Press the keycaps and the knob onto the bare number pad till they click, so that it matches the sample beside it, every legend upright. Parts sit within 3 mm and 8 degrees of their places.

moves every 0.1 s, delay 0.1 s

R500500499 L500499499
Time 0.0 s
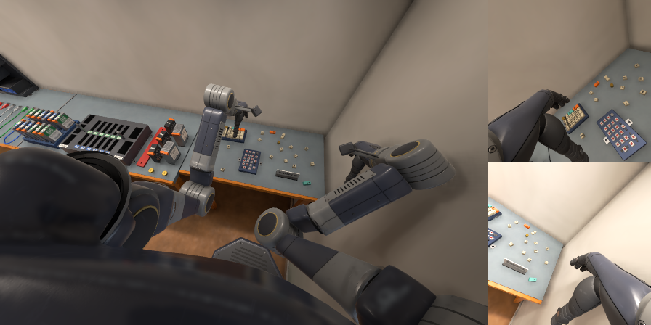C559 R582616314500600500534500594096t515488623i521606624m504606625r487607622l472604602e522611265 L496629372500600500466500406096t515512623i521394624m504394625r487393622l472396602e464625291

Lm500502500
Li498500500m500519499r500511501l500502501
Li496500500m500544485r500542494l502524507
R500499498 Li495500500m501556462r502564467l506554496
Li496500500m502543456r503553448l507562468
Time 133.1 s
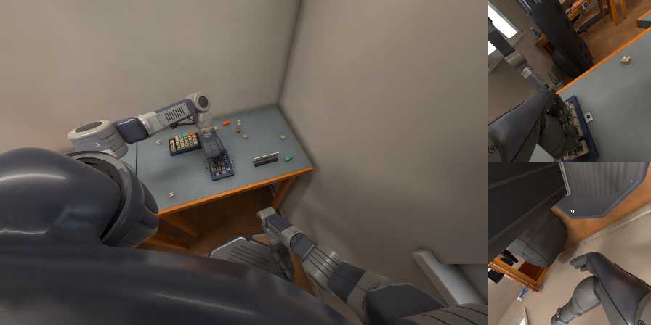C559 R543696237534473410512596476096t515488623i521606624m504606625r487607622l472604602e554629247 L467651341500600500462500593008t518469607i518436608m506457572r490460565l479461558e410585313

L501499499t500496500i501506500m500500502l500500501
L501500499t500496500i501506499
Lt500496500i501506499
L501501499i501506500
L501501499t500498500i500505500
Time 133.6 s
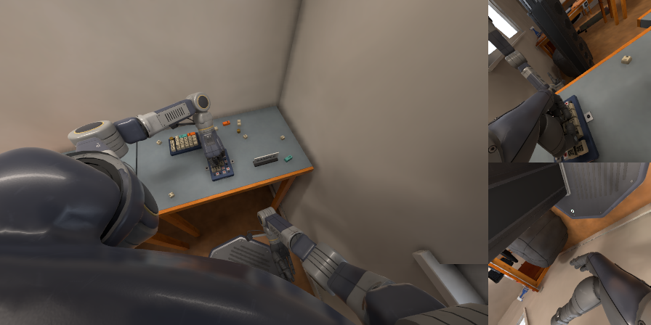C559 R543696237534473410512596476096t515488623i521606624m504606625r487607622l472604602e554629247 L467651341500600500462500593001t518465607i519442608m506457574r490460566l479461559e410585313

L500501499i500505500
L500501499t500498500i500504499e501497502
L500502499t500497500
L501505499t500497500
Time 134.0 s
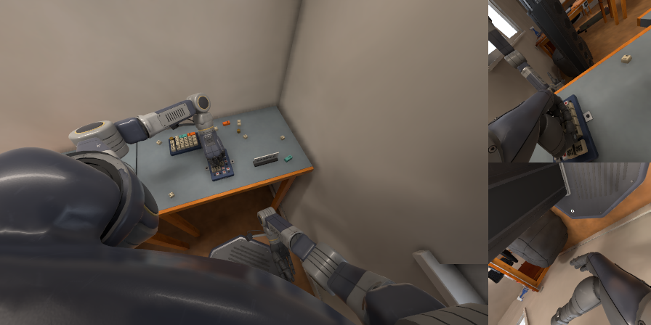C559 R543696237534473410512596476096t515488623i521606624m504606625r487607622l472604602e554629247 L467652341500600500462500593000t518463607i519447608m506457574r490460566l479461559e411585314

L501510498t500496500
L501514498t500496500
L500519499
L500520499500501501500t500498501
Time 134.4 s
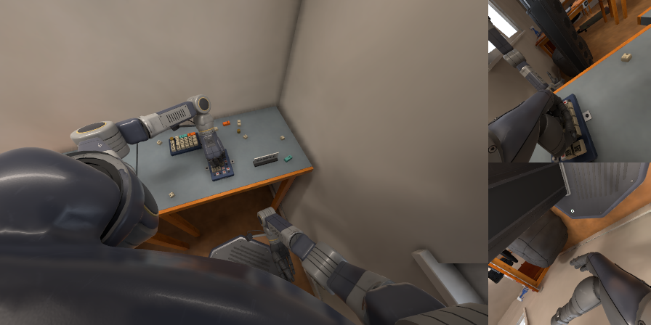C559 R543696237534473410512596476096t515488623i521606624m504606625r487607622l472604602e554629248 L467654341500600500462500593000t517461605i519449606m506457574r490460566l479461559e411586314

L500520499
hold
Lt500499503
Lt500502502i499497503
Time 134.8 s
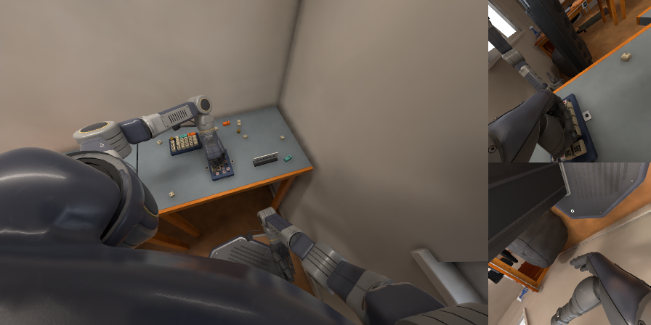C559 R542696238534473410512596476096t515488623i521606624m504606625r487607622l472604602e553629249 L467654342500600500463500593000t518461603i520449604m506457574r490460566l479461559e412586316

L500511499t500503502i499496503
L500496499t500508503i498489504
L501488500500494499500t499514504i497482505e493495497
L503487501500484499500t499514503i497483502e489497492
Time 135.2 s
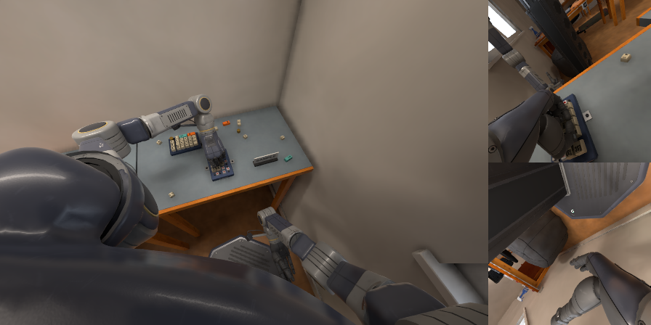C559 R543696237534473410512596475096t515488623i521606624m504606625r487607622l472604602e554629247 L468652341500600499460501591005t517468606i518439607m506457574r490460566l479461559e411585313

L507491502500472499500t499510500e487504486
L513494505500458499500t500505500e484511478
L521496510499451499500i500498500e486515475
L530498514499451498500e492515479
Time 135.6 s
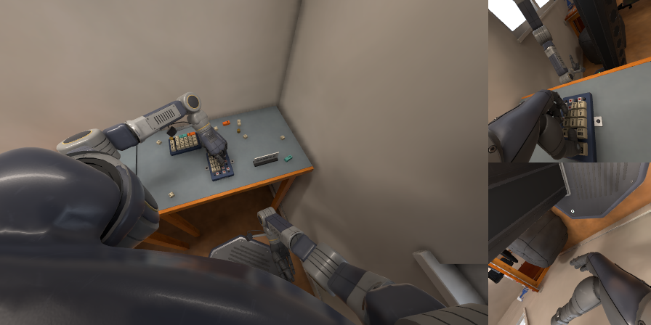C559 R543696237534473410512596476096t515488623i521606624m504606625r487607622l472604602e554629247 L472649344501600499422501563020t517477606i517429608m506457574r490460566l479461559e406587308

L540500519500453498500e500513489
L551501524500456498500e509511502
L561502528500460498500e521508517
L570504532501464499500e534503531
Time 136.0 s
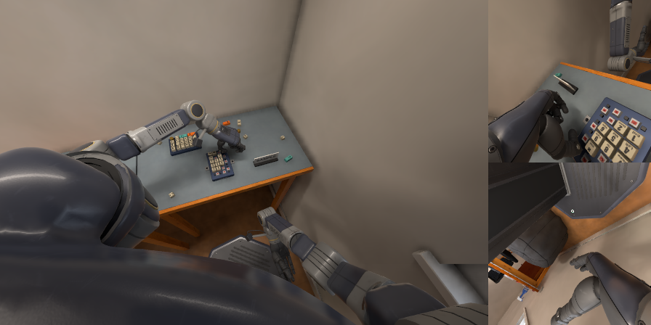C559 R543696237534473410512596476096t515488623i521606624m504606625r487607622l472604602e554629247 L491650353504600499400504500020t517478607i517428608m506457574r490460566l479461559e406592304

L577506535502469499500e548500540
L581507536502476499500e561498541
L579508534502483499500e570497536
L573509531502489499500e573496527
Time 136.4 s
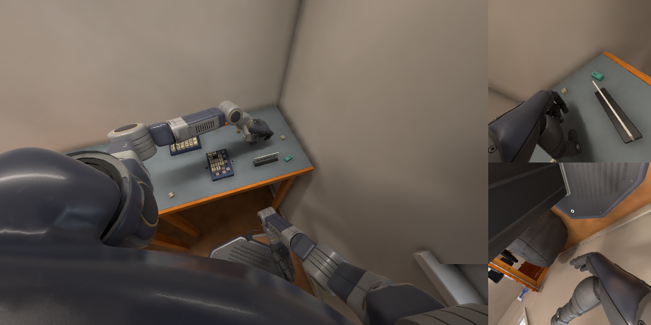C559 R542696237534473410512596476096t515488623i521606624m504606625r487607622l472604602e554629247 L527653370505600501410505457020t517478607i517428608m506457574r490460566l479461559e433592323

L559510526502493499500e565497517
L542510518502496500500
L525507510
L510503503
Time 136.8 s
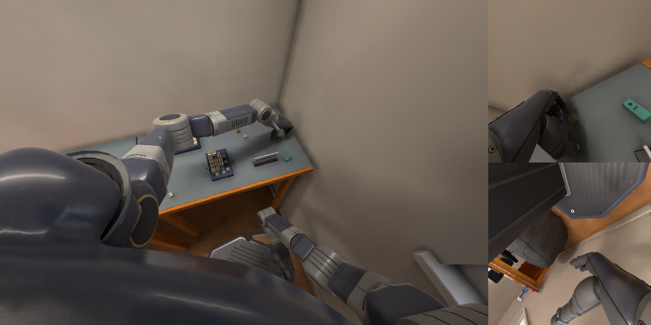C559 R542696237534473410512596476096t515488623i521606624m504606625r487607622l472604602e554629247 L545657379505600502413506451020t517478607i517428608m506457574r490460566l479461559e454591327

hold
hold
hold
hold
L500503499t500496500i500504500
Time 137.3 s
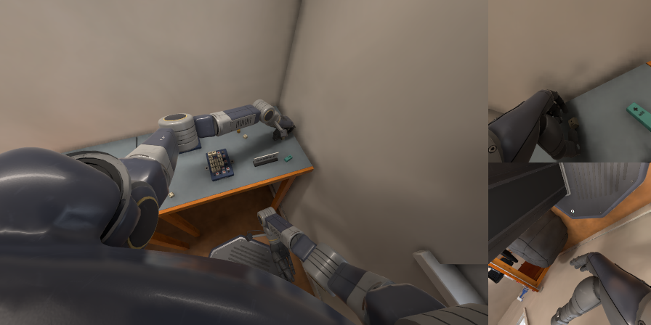C559 R542696237534473410512596476096t515488623i521606624m504606625r487607622l472604602e554629247 L546657380505600503413506451020t517478607i517428608m506457574r490460566l479461559e455591327

L500506499t500495500i500505500
L500506499
Li500505500
Li501505500
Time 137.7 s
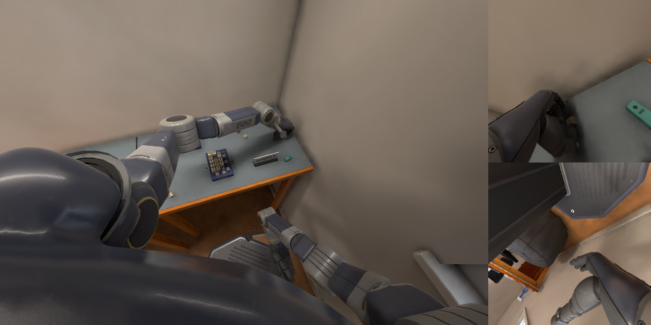C559 R542696237534473410512596476096t515488623i521606624m504606625r487607622l472604602e554629247 L546660380505600503413506451014t517473607i517433608m506457574r490460566l479461559e455592327

Lt500499500i500505500
Lt501498500i501505500
Lt500496500i500505500
Lt500496500i501505500
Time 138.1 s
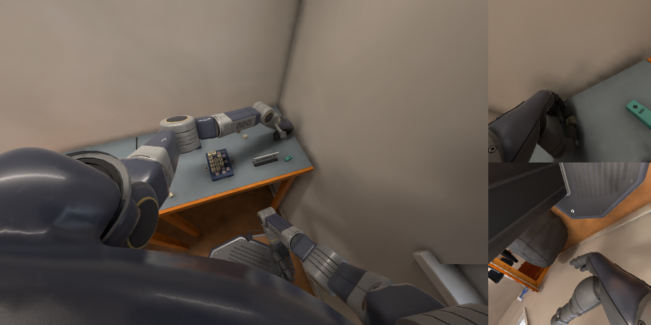C559 R542696237534473410512596476096t515488623i521606624m504606625r487607622l472604602e554629247 L546660380505600503413506451009t518471607i518438608m506457574r490460566l479461559e455592327

Lt500496500i501505500
hold
Lt500499498i500503498m500500499r500500499
L500499498t500498497i500503497m500500497r500500497l500500498
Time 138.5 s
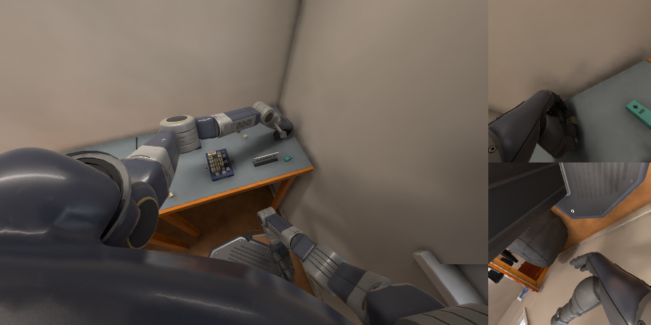C559 R542696237534473410512596476096t515488623i521606624m504606625r487607622l472604602e554629247 L546659380505600503413506451005t517469608i519441609m506457574r490460566l479461559e455592327

L498497497t501497497i501505497l501500497
L488493490500499500500t501496498i501505498m500500497r500500497
L475490482500498500500m500500497r500500497l501499497
L460488471500496500500e448503490
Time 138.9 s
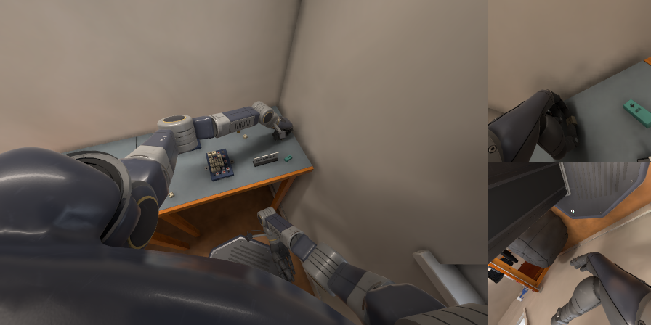C559 R542696237534473410512596476096t515488623i521606624m504606625r487607622l472604602e554629247 L542658377505600503414506450005t518469607i519441609m506457571r490460563l479461557e447592326

L448487462500494500500t499497498m500500497r500499498e438505482
L440487455499490500500r499499498l500499498
L434487450499485500500
L431487448499478501500m500499498
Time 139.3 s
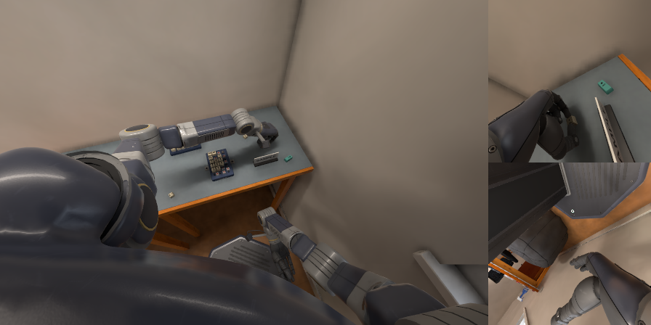C559 R542696237534473410512596476096t515488623i521606624m504606625r487607622l472604602e554629247 L520652360505600504420507440005t518468607i518441609m506457568r490459560l479460554e419598312

L432488449499471501500e454525429
L439490454499466501500e470524428
L448493461499462501500e489524435
L459496469499458501500e506525449
